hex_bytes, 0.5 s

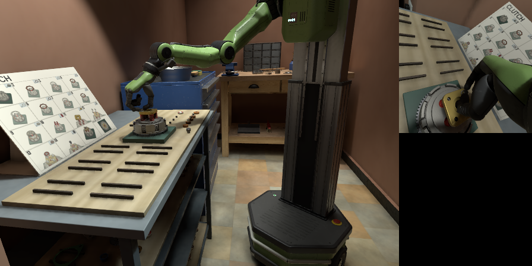R -215 191 856, 0 100 0, -85 0 -52, 3, tips 18 31 106, 19 56 108, 6 43 74, -10 40 66. Base. Camera 1121, -1 31 95, 100 5 0

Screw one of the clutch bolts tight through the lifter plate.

800800800800800800FFF8008277F78057E97EB8038027B88017FF7BC800800800
